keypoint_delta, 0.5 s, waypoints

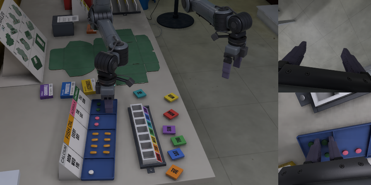R -117 852 1070, 0 100 0, 2 0 -100, 23. L 379 763 1211, 0 100 0, 61 0 80, 94. Base. Camera 1669, 0 59 81, 100 0 0

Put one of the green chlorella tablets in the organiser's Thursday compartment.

R501496499499499490499499510 B500500500
